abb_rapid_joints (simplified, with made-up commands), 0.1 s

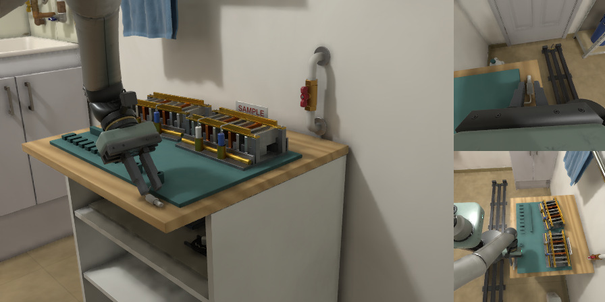R joints -120 -59 -125 135 75 -85 163, 374 -219 34, -2 -68 -73, -100 3 0, 19. Torso joints 455. Base. Camera -70 -950 400, 62 71 -34, 75 -66 -2
MoveAbsJ [-119.6,-58.5,-125.2,135.0,75.3,-84.6,163.1], v10, fine, tool0;
g_MoveTo 18.5;
Set_torso [454.7];
Set_base [0.0,0.0,0.0];

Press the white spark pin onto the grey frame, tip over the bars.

MoveAbsJ [-119.5,-61.1,-125.6,134.5,73.5,-85.5,163.5], v150, fine, tool0;
Set_torso [455.5];
Set_base [0.0,0.1,0.0];
